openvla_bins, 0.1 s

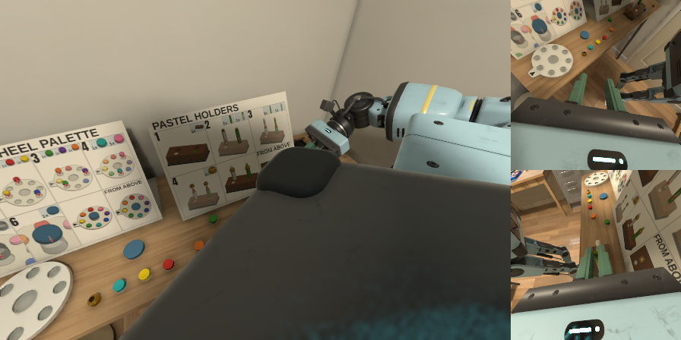R 116 -21 540, -76 64 7, -47 -63 62, 10. L -448 298 128, 39 -4 92, 87 34 -36, 34. Base. Head -54 46. Camera 548, 0 -70 -72

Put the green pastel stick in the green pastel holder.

129 129 129 127 127 129 0 128 128 128 128 128 128 78 128 128 128 128 128
